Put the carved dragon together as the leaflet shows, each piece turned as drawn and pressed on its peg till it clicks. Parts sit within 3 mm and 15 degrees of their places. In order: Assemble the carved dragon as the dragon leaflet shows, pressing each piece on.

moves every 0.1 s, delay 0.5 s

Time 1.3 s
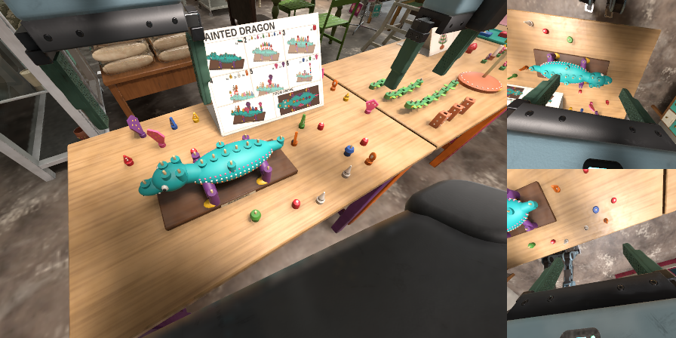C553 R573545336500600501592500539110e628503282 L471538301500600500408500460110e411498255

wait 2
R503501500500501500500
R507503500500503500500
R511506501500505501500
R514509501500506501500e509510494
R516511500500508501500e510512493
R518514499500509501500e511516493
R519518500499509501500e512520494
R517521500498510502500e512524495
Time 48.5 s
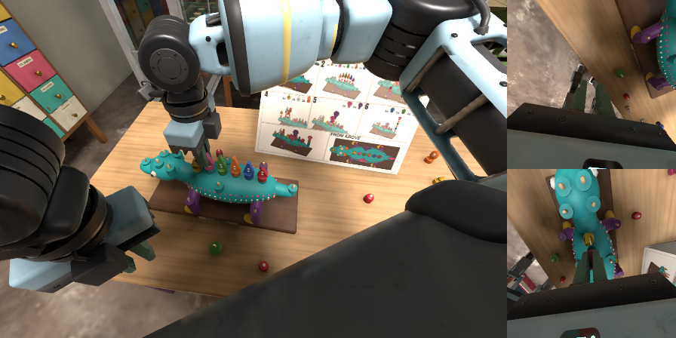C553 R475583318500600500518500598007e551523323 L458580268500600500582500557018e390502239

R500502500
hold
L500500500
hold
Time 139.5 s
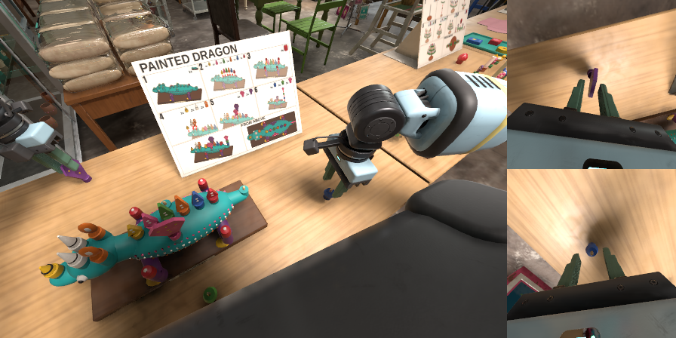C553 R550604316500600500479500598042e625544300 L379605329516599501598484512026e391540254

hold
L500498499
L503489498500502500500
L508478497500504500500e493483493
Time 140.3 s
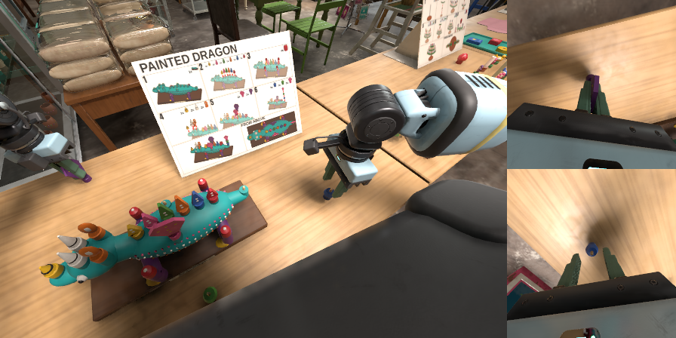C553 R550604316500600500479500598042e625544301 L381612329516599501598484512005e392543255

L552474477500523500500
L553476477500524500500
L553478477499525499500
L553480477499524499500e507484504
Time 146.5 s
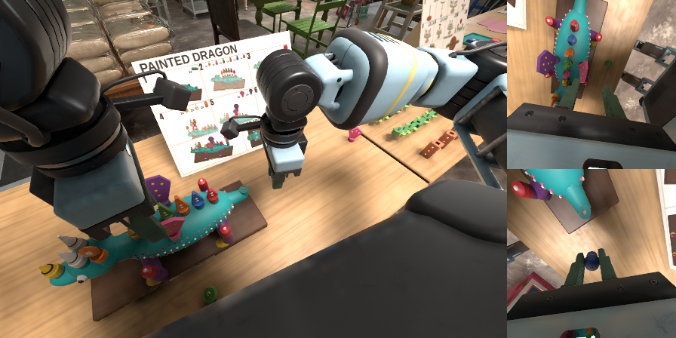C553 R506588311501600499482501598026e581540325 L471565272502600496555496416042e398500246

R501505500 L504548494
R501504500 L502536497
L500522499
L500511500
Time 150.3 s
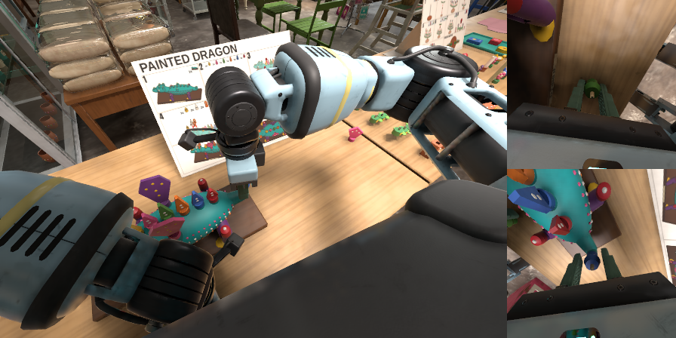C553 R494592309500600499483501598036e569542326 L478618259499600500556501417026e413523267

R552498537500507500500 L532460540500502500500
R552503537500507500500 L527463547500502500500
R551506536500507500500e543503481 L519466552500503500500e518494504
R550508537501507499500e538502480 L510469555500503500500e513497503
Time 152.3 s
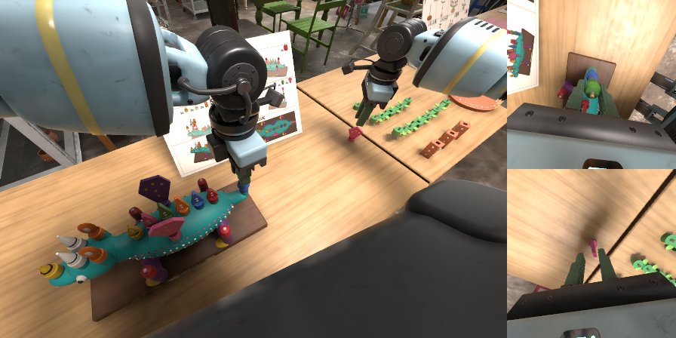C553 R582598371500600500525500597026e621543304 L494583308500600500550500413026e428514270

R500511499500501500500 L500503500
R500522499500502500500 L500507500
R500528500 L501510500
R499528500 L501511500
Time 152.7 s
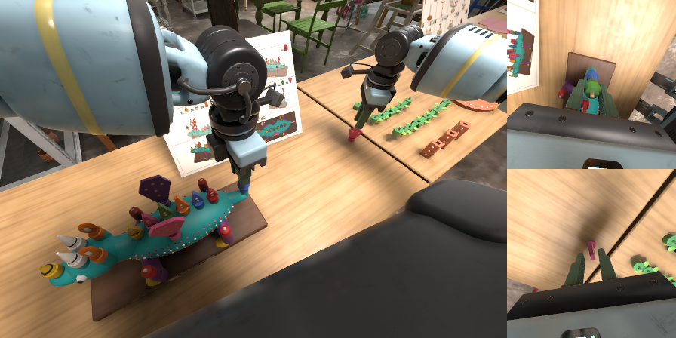C553 R582600371500600500525500597026e621544305 L494583308500600500550500413026e428514270

R499519499 L500512500
R500509500 L500512500
L500509499
hold
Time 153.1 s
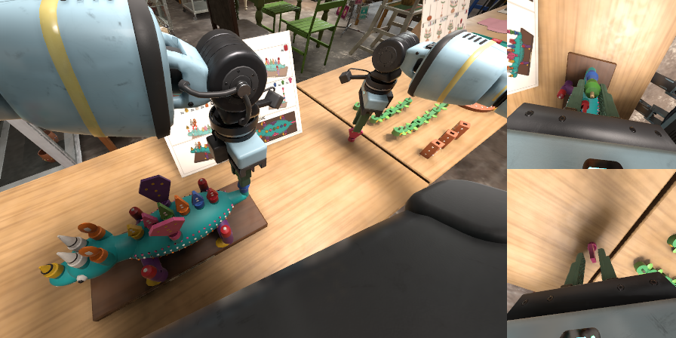C553 R582605371500600500526500597026e621545305 L494585308500600500550500413026e428515271

R500500501499500500474
hold
R500500500
hold
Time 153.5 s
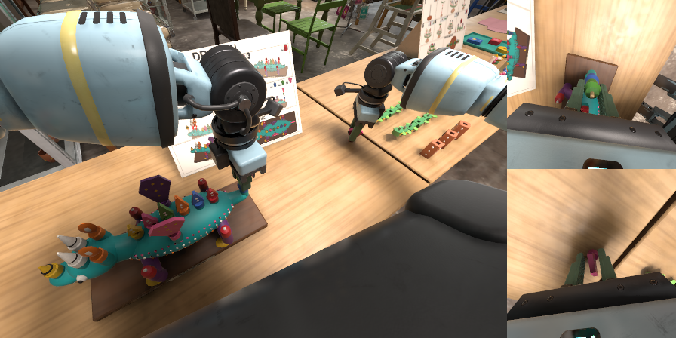C553 R582613371500600500526500596026e620548305 L494588309501600501550500413026e428517271

hold
L500504499
L500501499
L500500499
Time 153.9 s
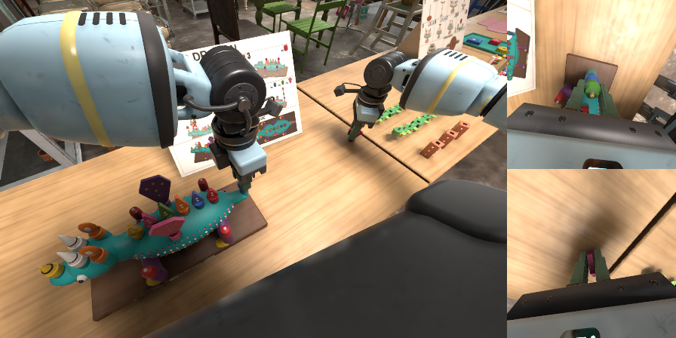C553 R582613371500600500526500596008e620548305 L494588309501600501550500413026e428517271

hold
hold
L500500500499500500510
L500500500499500500509
hold
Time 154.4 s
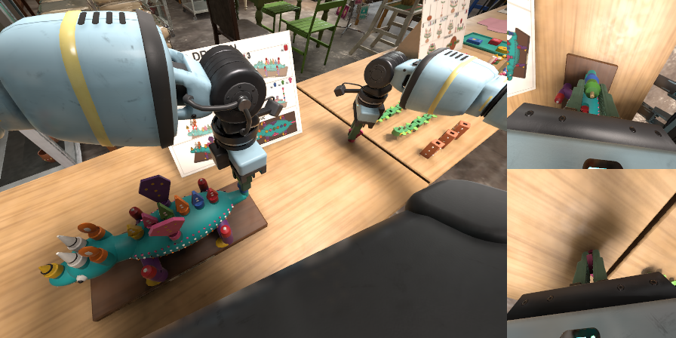C553 R582613371500600499526500596007e620548305 L494588308501600501550500413026e428517271

hold
hold
hold
R498495499
R495487497500499500500
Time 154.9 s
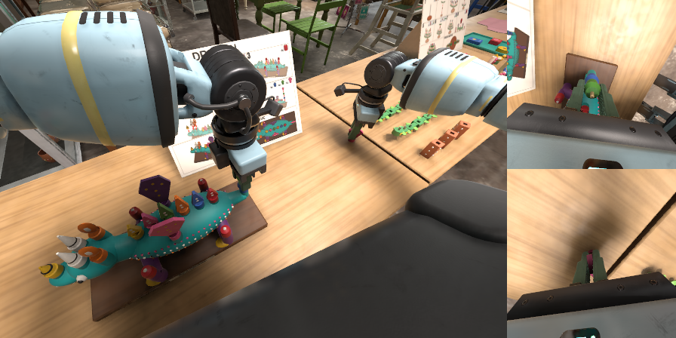C553 R582613371500600500526500596007e620548305 L494588309501600500550500413026e428517271

R486480490501496500500
R472477480500492500500e503490498
R461474473500490500500
R456473469499489500500
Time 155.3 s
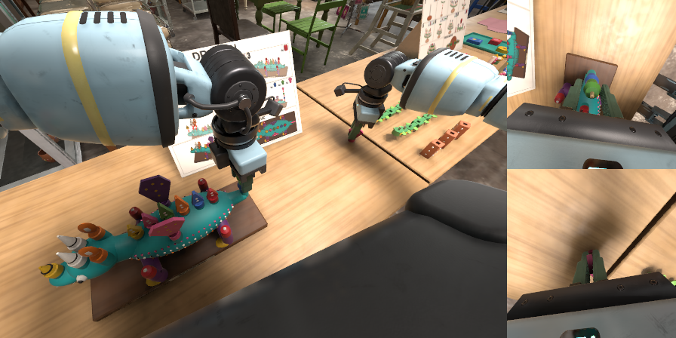C553 R582613371500600499526500596007e620548305 L494588309501600500550499413035e428517271

R455475468499489501500 L500493500
R453475467499488501500 L500480500
R453475466499488500500 L495469501
R452476466499488500500e481491515 L488463504
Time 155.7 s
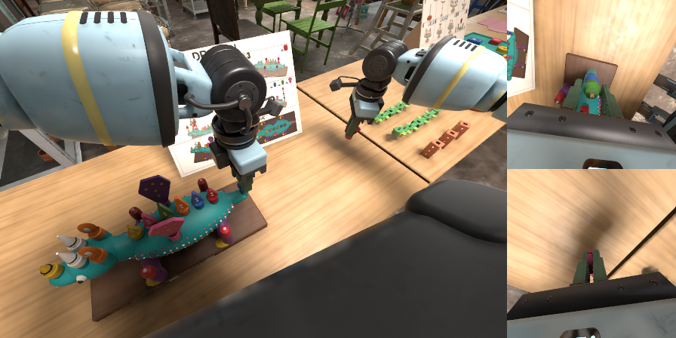C553 R571602363501600501516499599007e621544305 L494588308500600500550499413035e428517271

R452477467500488500500 L477468509
R453477467500488500500 L463479515500500501500
R453478466499487500500 L452493520
R452478466499487501500e462489519 L446504523
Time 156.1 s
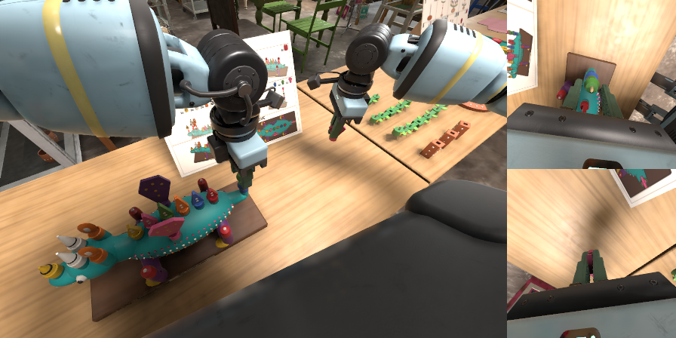C553 R551591349500600500499500600007e616542309 L493580309501600500550500413035e427514270

R452479466500488501500e458488518 L446513522
R453480467500488500500e455487516 L448518521e478512493
R453481467499488500500e452488514 L455518518
R452482466499488501500e450488511 L465516514
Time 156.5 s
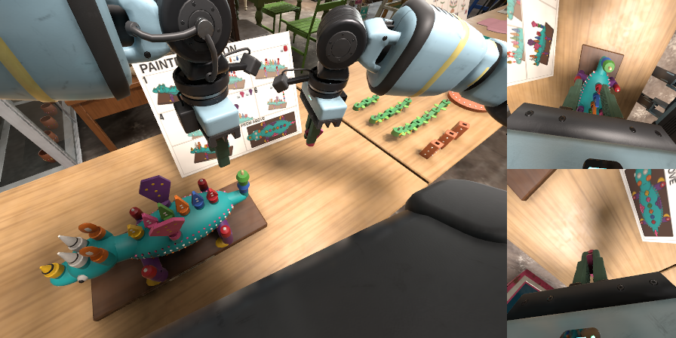C553 R530582334500600500480500598007e604539317 L478571315500600500550500413035e419511266

R459487470500489501500e455488506 L479510509
R469494477500492500500 L491504504
R480499486500495501500
R492507494 L501503499
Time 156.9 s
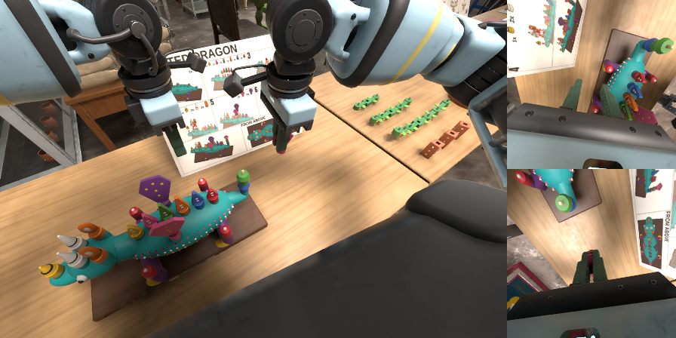C553 R509573319500600500462500593007e584533324 L456578324500600499550499413035e409516263

R499506500
R501505500
R500503500
hold
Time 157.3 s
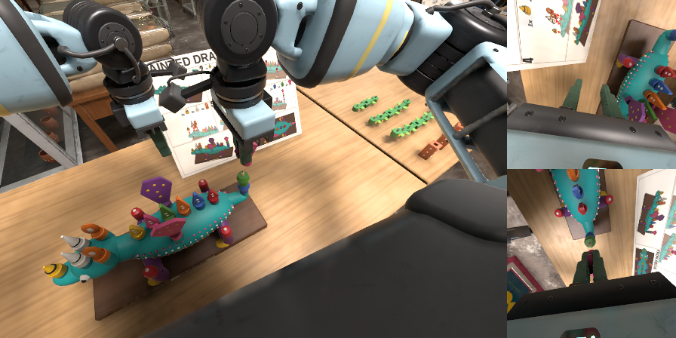C553 R495571309500600500451500587007e568531326 L450582326500600499550499413035e407519263

hold
hold
R500502499500501500500
R499504499
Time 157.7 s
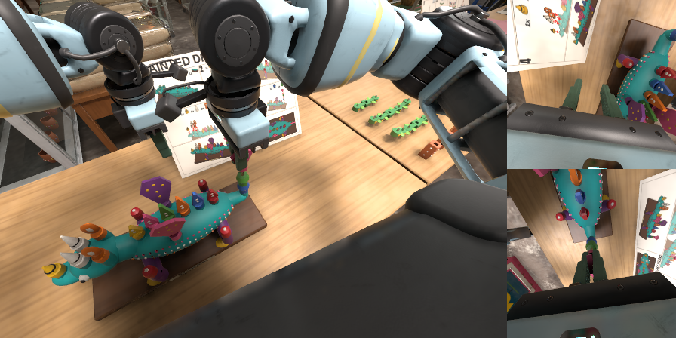C553 R494572309499600500451499587007e568532326 L450582326500600500550500413035e407519263

R499506499500501500500
R500506500
R500507500
R500509500
R500512500
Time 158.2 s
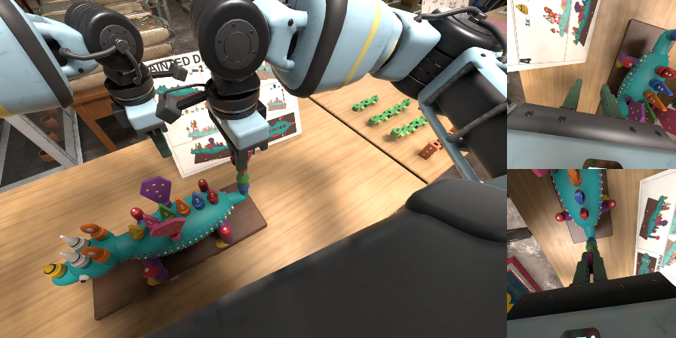C553 R494574309499600500451499587007e568533326 L450582326500600500550500413035e407519263

R500512500
R500511500
R500509500
R500505500
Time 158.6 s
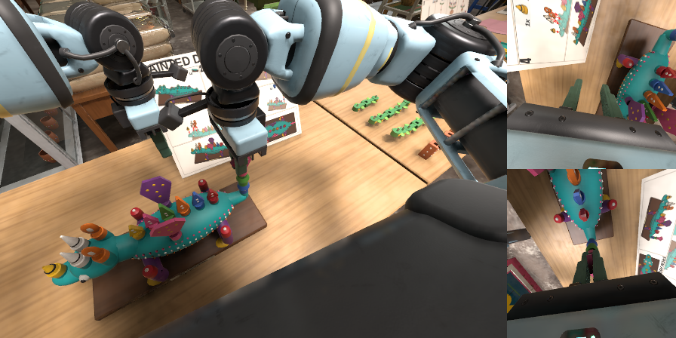C553 R494577309499600500452499588007e568535326 L450582326500600500550500413035e407519263

R500502500
R500501500
hold
hold
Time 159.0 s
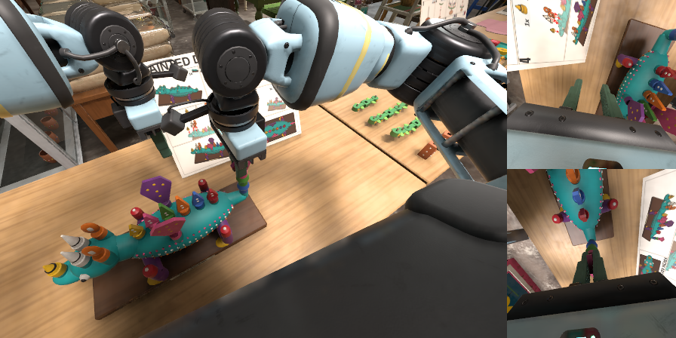C553 R494578309499600501452499588007e568536327 L450582326500600500550500413035e407519263

hold
R500501500500500500511
hold
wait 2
R500494500 L495494498500500500540
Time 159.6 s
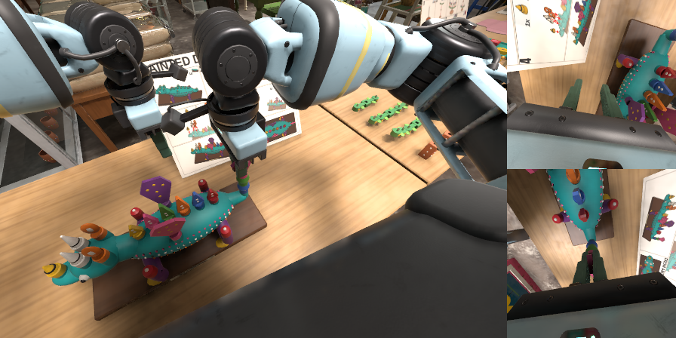C553 R494578309499600501452499588007e568536326 L450582326500600500550500413035e407519263

R500482500 L486485494500500500540
R502469502500500500540 L475473490500500500540
R506459506500500500540 L465463486500500500540
R515457513499500499540 L459456483500500500537
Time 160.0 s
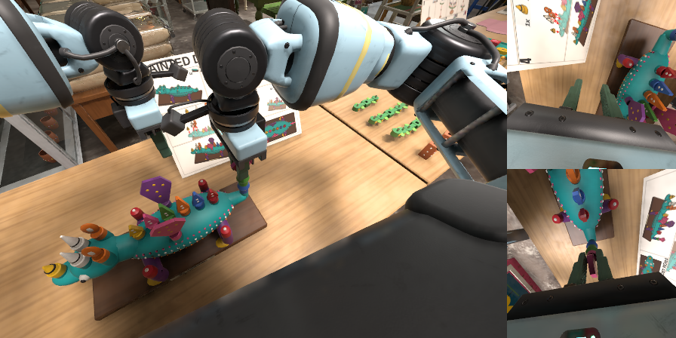C553 R494578309499600501452499588018e568536326 L450582326500600500550500413035e407519263

R524462521499500499540e528461490 L459456482
R527471525500500500540e533462488 L464461485
R524480522500500500540e526483492 L472468488
R516491514e513498497 L483480493
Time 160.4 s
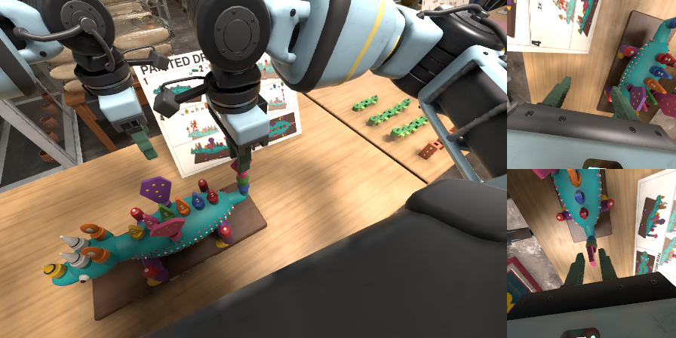C553 R495566310499600501452499588041e569530326 L440570322500600500550500413088e400514256

R506497506e504500499 L492493498
Re502498499
R500500500
hold
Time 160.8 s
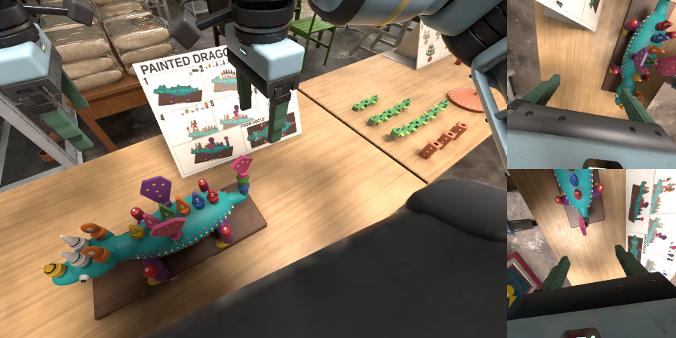C553 R506553319500600500452500587099e580518322 L425554316500600500550500413110e392508246

hold
hold
hold
hold
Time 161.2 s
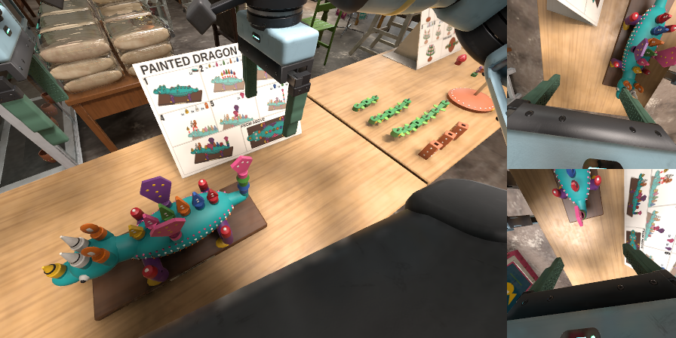C553 R507552320500600499451500587110e581518322 L423551315500600499550499413110e392507245

hold
hold
hold
hold
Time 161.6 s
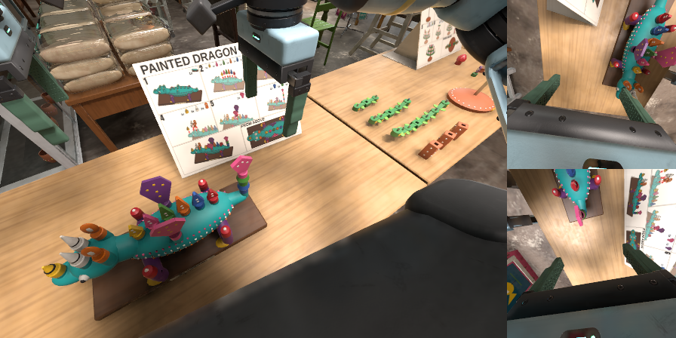C553 R507552320500600500451500587110e581518322 L423551315500600499550499413110e392507245

hold
hold
hold
hold
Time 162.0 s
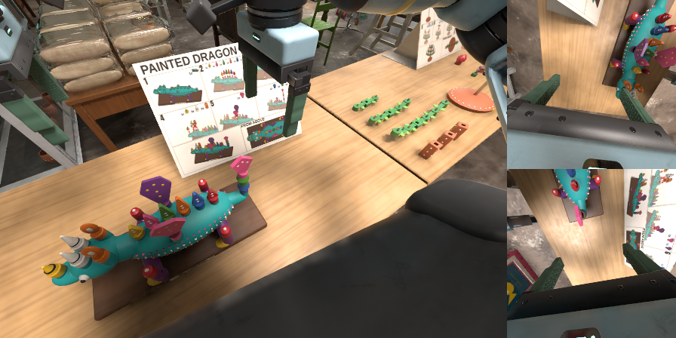C553 R507552320500600500451500587110e581518322 L423551315500600499550499413110e392507245

done
